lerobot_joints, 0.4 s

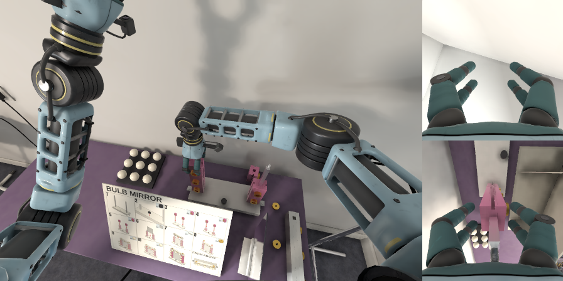R joints 74 6 -93 74 -103 81 83, 465 38 988, -1 1 -100, -97 24 1, 57, tips 18 -37 131, 19 37 131, -19 37 131, -19 -36 131. L joints 33 21 -16 126 -71 3 13, 464 102 1554, 37 -47 80, 54 81 22, 56, tips 18 36 131, 19 -36 131, -19 -37 131, -19 36 131. Torso joints 851. Base. Head -2 52. Camera 129 -2 1544, 61 -3 -79, -4 -100 0
{"right_j1.pos": 74.2, "right_j2.pos": 5.7, "right_j3.pos": -93.2, "right_j4.pos": 73.8, "right_j5.pos": -103.3, "right_j6.pos": 80.9, "right_j7.pos": 83.2, "right_grip.pos": 51, "right_thumb_x.pos": 18.5, "right_thumb_y.pos": -36.8, "right_thumb_z.pos": 130.7, "right_index_x.pos": 18.6, "right_index_y.pos": 36.5, "right_index_z.pos": 130.9, "right_middle_x.pos": -18.6, "right_middle_y.pos": 36.7, "right_middle_z.pos": 131.0, "right_ring_x.pos": -18.6, "right_ring_y.pos": -36.4, "right_ring_z.pos": 130.5, "left_j1.pos": 33.4, "left_j2.pos": 21.3, "left_j3.pos": -15.9, "left_j4.pos": 126.3, "left_j5.pos": -71.0, "left_j6.pos": 3.2, "left_j7.pos": 13.2, "left_grip.pos": 50, "left_thumb_x.pos": 18.2, "left_thumb_y.pos": 36.0, "left_thumb_z.pos": 130.8, "left_index_x.pos": 18.6, "left_index_y.pos": -36.2, "left_index_z.pos": 131.0, "left_middle_x.pos": -18.6, "left_middle_y.pos": -36.5, "left_middle_z.pos": 130.9, "left_ring_x.pos": -18.6, "left_ring_y.pos": 36.2, "left_ring_z.pos": 130.8, "t1.pos": 851.2, "forward.pos": 0.0, "left.pos": 0.0, "turn_left.pos": 0.0, "pan.pos": -2.4, "tilt.pos": 51.9}

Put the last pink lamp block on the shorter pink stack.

{"right_j1.pos": 77.3, "right_j2.pos": 6.8, "right_j3.pos": -91.0, "right_j4.pos": 76.9, "right_j5.pos": -101.1, "right_j6.pos": 84.4, "right_j7.pos": 84.3, "right_grip.pos": 56, "right_thumb_x.pos": 18.5, "right_thumb_y.pos": -39.8, "right_thumb_z.pos": 130.7, "right_index_x.pos": 18.6, "right_index_y.pos": 39.5, "right_index_z.pos": 130.9, "right_middle_x.pos": -18.6, "right_middle_y.pos": 39.7, "right_middle_z.pos": 131.0, "right_ring_x.pos": -18.6, "right_ring_y.pos": -39.5, "right_ring_z.pos": 130.5, "left_j1.pos": 33.4, "left_j2.pos": 21.3, "left_j3.pos": -15.9, "left_j4.pos": 126.3, "left_j5.pos": -71.0, "left_j6.pos": 3.2, "left_j7.pos": 13.1, "left_grip.pos": 50, "left_thumb_x.pos": 18.2, "left_thumb_y.pos": 36.7, "left_thumb_z.pos": 130.7, "left_index_x.pos": 18.6, "left_index_y.pos": -36.5, "left_index_z.pos": 131.1, "left_middle_x.pos": -18.6, "left_middle_y.pos": -36.9, "left_middle_z.pos": 130.9, "left_ring_x.pos": -18.6, "left_ring_y.pos": 36.5, "left_ring_z.pos": 130.8, "t1.pos": 851.3, "forward.pos": 0.1, "left.pos": 0.0, "turn_left.pos": 0.0, "pan.pos": -2.3, "tilt.pos": 51.9}
